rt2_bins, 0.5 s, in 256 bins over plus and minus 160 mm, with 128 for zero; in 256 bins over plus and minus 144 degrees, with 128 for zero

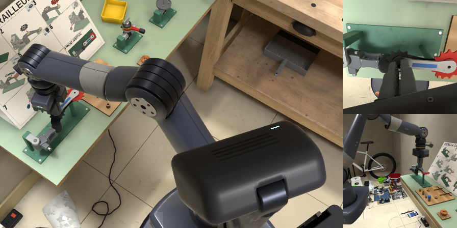R 522 252 124, 0 0 -100, 68 -74 0, 6. Base. Camera -107 352 1147, 37 -31 -87, -56 -83 6

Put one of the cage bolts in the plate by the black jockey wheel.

0 128 128 128 128 128 71 255 128 128 128
